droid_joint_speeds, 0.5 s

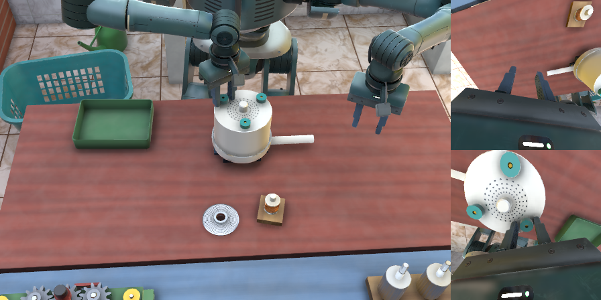R joints 108 19 -97 116 -75 83 -125, 332 -15 175, 0 -1 -100, 64 -77 0, 33. L joints 107 64 -92 106 -79 101 -154, 427 314 226, 0 1 -100, -29 -96 -1, 40. Torso joints 354. Base. Camera 1194 72 1053, -62 -6 -78, -11 99 1

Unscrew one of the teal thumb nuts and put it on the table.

[0.16, -0.01, -0.15, 0.00, 0.11, -0.16, 1.98, 0.70, 0.00, 0.00, 0.00, 0.00, 0.00, 0.00, 0.00, 0.63, -0.001, 0.000, 0.000, 0.000]
